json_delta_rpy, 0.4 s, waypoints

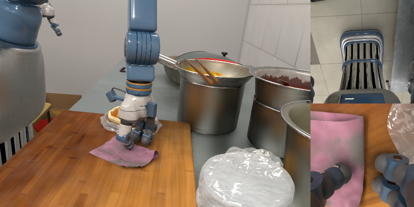R -178 -535 49, -2 1 -100, 88 -48 -2, 24, tips 0 -23 116, 15 23 118, -15 23 117. L 447 -21 211, 0 0 -100, 0 -100 0, 115, tips 0 72 116, 15 -71 117, -15 -71 117. Camera -788 -607 360, 94 5 -34, 8 -99 8

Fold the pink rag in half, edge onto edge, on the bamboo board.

{"right": {"position": {"x": -4.7, "y": 2.7, "z": 4.0}, "rotation": {"roll": -0.1, "pitch": -0.3, "yaw": 0.1}, "thumb": {"thumb_x": 0.0, "thumb_y": -0.9, "thumb_z": 0.0}, "index": {"index_x": 0.0, "index_y": 0.1, "index_z": 0.0}}, "left": {"position": {"x": 0.0, "y": -0.3, "z": 0.2}}}
